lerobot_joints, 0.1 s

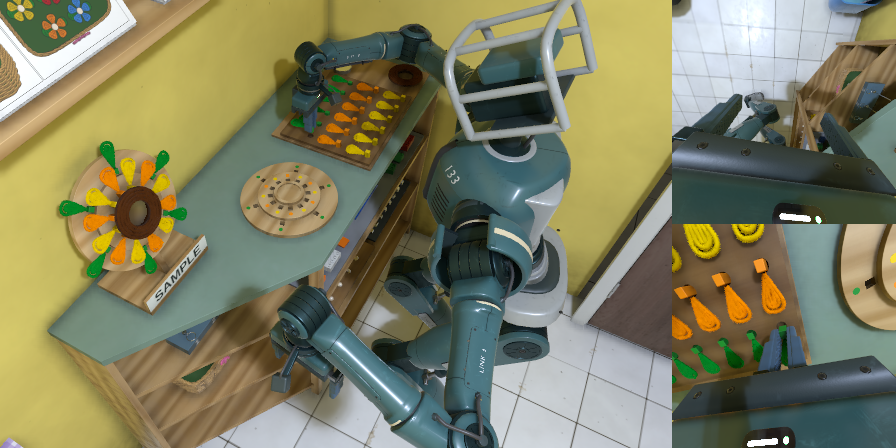R joints 84 50 -77 95 -93 98 -120, 490 -260 859, 1 1 -100, 27 96 1, 10. L joints 146 96 -122 117 -83 113 -90, 309 445 935, 0 -1 -100, 91 -40 0, 110. Torso joints 265. Base. Camera 192 827 1840, 12 -61 -78, -97 -23 3
{"right_j1.pos": 84.3, "right_j2.pos": 50.3, "right_j3.pos": -77.2, "right_j4.pos": 95.4, "right_j5.pos": -93.0, "right_j6.pos": 98.0, "right_j7.pos": -120.2, "right_grip.pos": 9, "left_j1.pos": 146.3, "left_j2.pos": 95.9, "left_j3.pos": -122.3, "left_j4.pos": 116.7, "left_j5.pos": -82.9, "left_j6.pos": 113.3, "left_j7.pos": -89.8, "left_grip.pos": 100, "t1.pos": 264.6, "forward.pos": 0.0, "left.pos": 0.0, "turn_left.pos": 0.0}

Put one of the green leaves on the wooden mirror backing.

{"right_j1.pos": 85.2, "right_j2.pos": 48.9, "right_j3.pos": -76.5, "right_j4.pos": 98.1, "right_j5.pos": -92.2, "right_j6.pos": 99.5, "right_j7.pos": -104.0, "right_grip.pos": 0, "left_j1.pos": 146.3, "left_j2.pos": 95.9, "left_j3.pos": -122.3, "left_j4.pos": 116.7, "left_j5.pos": -82.9, "left_j6.pos": 113.3, "left_j7.pos": -89.9, "left_grip.pos": 100, "t1.pos": 264.5, "forward.pos": -0.1, "left.pos": 0.0, "turn_left.pos": 0.0}
